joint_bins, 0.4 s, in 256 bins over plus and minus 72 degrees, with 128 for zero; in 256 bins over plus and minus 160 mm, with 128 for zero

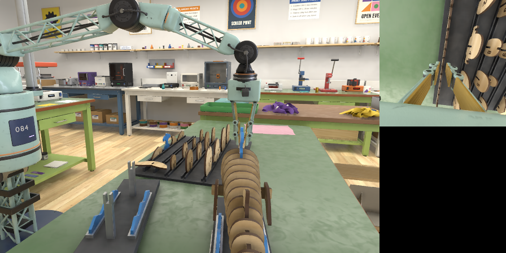R joints -7 74 39 4 66 96, 1107 163 86, 0 7 -100, -100 0 0, 22. Torso joints 150. Camera 1202 -857 363, -29 93 -22, 95 30 0

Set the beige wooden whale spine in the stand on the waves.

128 130 128 128 126 128 32 128
